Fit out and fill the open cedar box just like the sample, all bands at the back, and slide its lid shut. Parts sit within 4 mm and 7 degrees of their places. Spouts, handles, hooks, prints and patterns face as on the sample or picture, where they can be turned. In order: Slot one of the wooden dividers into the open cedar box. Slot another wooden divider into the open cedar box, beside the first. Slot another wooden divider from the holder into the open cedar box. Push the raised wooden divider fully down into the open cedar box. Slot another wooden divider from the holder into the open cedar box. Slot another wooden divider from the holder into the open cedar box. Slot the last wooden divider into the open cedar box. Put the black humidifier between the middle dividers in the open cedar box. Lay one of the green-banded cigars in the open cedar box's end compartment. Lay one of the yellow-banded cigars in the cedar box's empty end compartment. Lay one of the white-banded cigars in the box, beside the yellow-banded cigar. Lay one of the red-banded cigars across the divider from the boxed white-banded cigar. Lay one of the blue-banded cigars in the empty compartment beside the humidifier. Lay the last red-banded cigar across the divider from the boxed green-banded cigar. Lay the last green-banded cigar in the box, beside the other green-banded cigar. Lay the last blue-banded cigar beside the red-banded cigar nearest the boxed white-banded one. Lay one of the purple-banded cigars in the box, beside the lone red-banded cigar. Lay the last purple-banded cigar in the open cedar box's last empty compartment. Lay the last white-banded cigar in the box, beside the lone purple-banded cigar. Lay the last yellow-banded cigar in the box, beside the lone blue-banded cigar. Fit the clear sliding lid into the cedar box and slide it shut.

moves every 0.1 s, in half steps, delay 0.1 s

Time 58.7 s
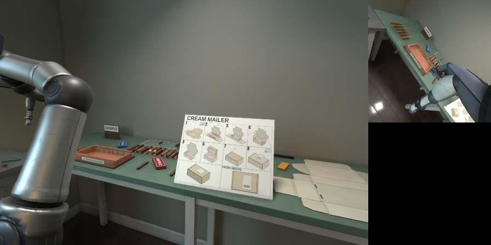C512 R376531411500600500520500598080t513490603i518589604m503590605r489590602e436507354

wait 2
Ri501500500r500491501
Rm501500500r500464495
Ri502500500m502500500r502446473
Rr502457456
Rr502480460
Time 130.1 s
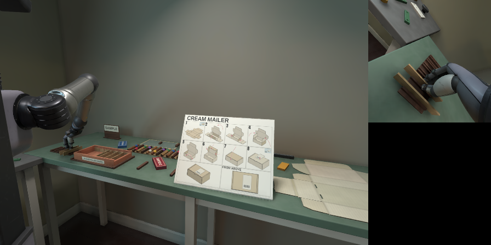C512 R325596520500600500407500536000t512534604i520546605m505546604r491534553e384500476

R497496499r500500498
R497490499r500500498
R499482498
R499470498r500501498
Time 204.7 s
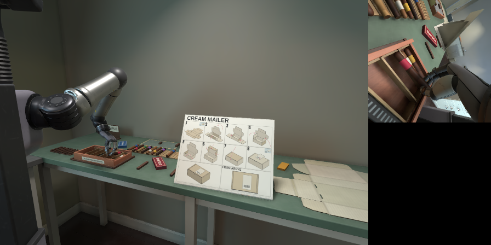C512 R400589483491596475593500464011t513527604i520551605m505551606r492536548e421494466

R500514500t500499500i500501500m500501500
R498506501t500498500i500503500m500502500
R498502501t501497500i500504500m500503500
Rt501497500i500504500m500504500
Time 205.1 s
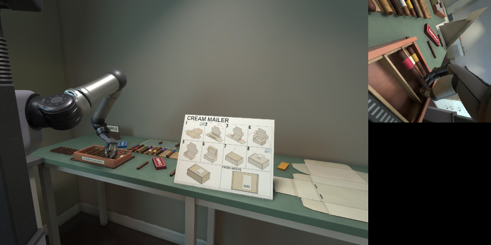C512 R400592483491597476593500464015t512525605i520553605m506553606r492536548e420495468

Rm500504500r500499502
Rr500499504
Rr500499505
R499496498r500499505
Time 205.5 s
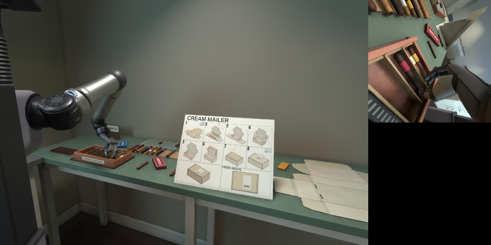C512 R400592484491597476593500464021t513523605i520556605m506557606r492535551e420496468

R499492498
R499480498
R499462498m500499500r500500501
R516452503502500499500t500499500i500501500m500500499
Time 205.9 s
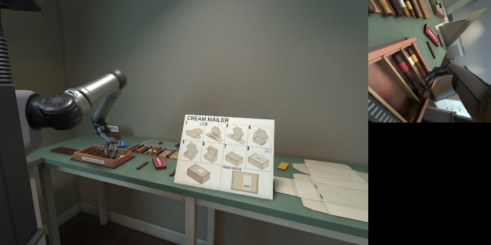C512 R401590484491597476593500464021t513522605i520556605m506557606r492534555e421495467

R549450511506500498500
R584462520507500497500
R611476527511500496500e554486456
R624490528511500494500
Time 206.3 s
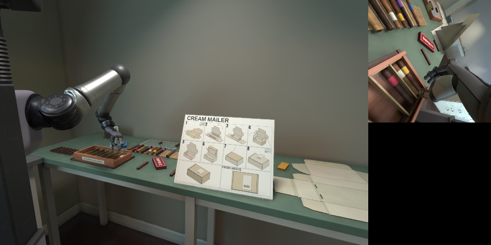C512 R412582487491598480593500463023t513522605i520557605m506557605r492534555e429490460

R629496531512500493500
R629498531512500493500
R630498532513498495500
R632498532513498495500
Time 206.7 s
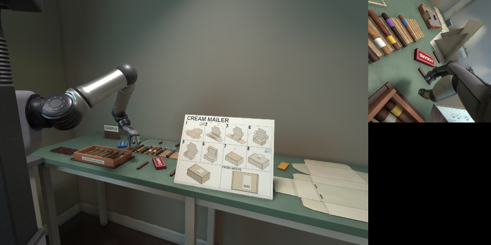C512 R434582493494599487593500464023t513522605i520557605m506557605r492534555e438491453

R632498532512498493500
R632500532514500492500
R632500532514500492500
R625510532515500494500
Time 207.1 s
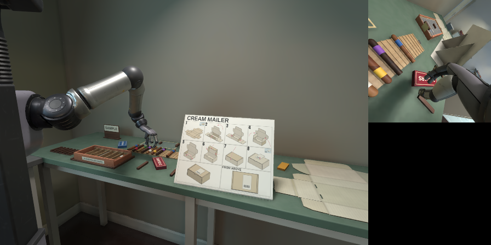C512 R454582498497600493593500464023t513522605i520557605m506557605r492534555e443493449

R618526528511500496500
R596540522509500495500
R568544517
R540534510
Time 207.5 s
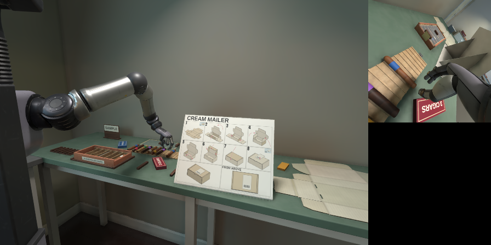C512 R473587502499600499593501464023t513522605i520557605m506557605r492534555e447499448

R518520504
hold
hold
hold
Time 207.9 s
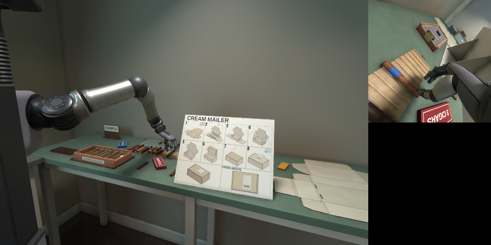C512 R477591504500600500593500464023t513522605i520557605m506557605r492534555e447503450

R487510505
R476522509
R476534509
R483536506t500505500i500495500m500497501
R490528502m500496501
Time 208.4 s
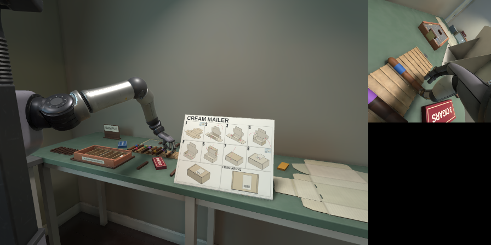C512 R474595505500600500593500464023t513522605i520557605m506557605r492534555e445505454

R496518500t500505500i500494500m500495500
Rt500505500i500494500m500494500
Rt500505500i500498500m500494500
Rt500502499i500498499m500499499
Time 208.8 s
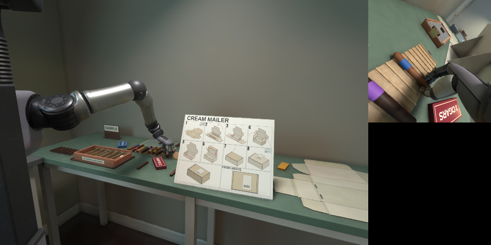C512 R474598505500600500593500464012t513526605i520551606m506552606r492534555e445506455

Rt500506498i499496498m499497498r500500499
Rt501507497i499495498r500500497
Rt501508498m500496499
R497498499m500496499
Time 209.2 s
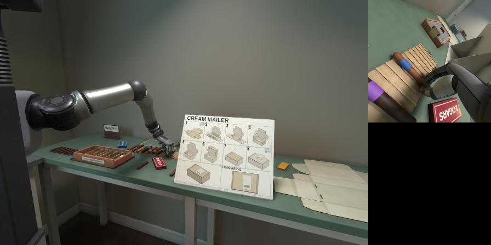C512 R474598505500600500593500464011t513527604i520551605m505552605r492534553e445507455

R497496499r500500498
R497484499r500500498
R497464499
R497436499m500496498r500500498
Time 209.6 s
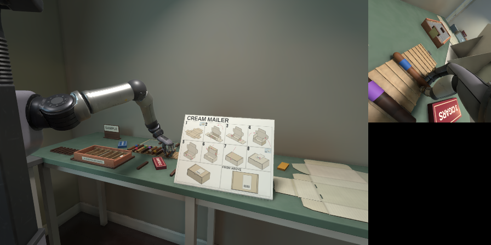C512 R474597505500600500593500464011t513527604i520551605m505552606r492534551e445506454

R495406498
R472402493
R432422489496500501500r500501499
R394452486494500502500
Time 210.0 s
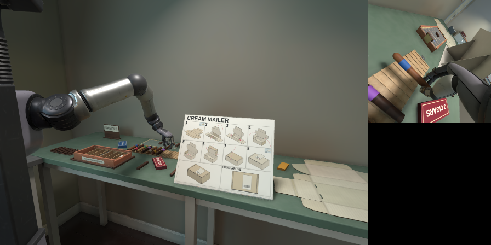C512 R473585505500600500593500464011t513527605i520551605m506551605r492534549e446499450

R372478484491500504500
R363490483491500504500
R360498480491500504500
R360500480491500504500
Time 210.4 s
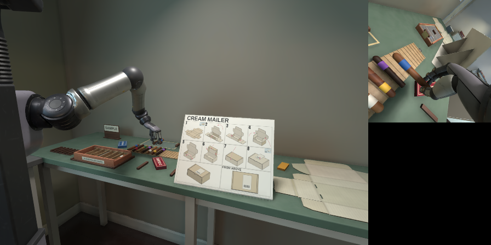C512 R451579502498600496593500464011t513527605i520551605m506551605r492535549e440492452

R360500480491500504500
R358498481491500504500
R358498481491500504500
R358498481491500505500
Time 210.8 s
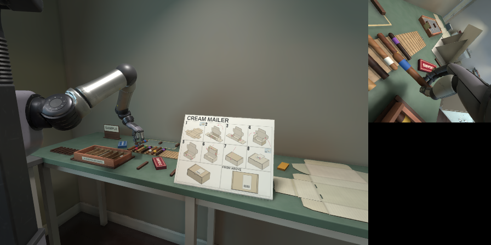C512 R427579499497600491593500464011t513527605i520551605m506551605r492535549e431490458

R361498482491500505500
R361500482491500505500
R361500482491500504500
R363500481491500504500
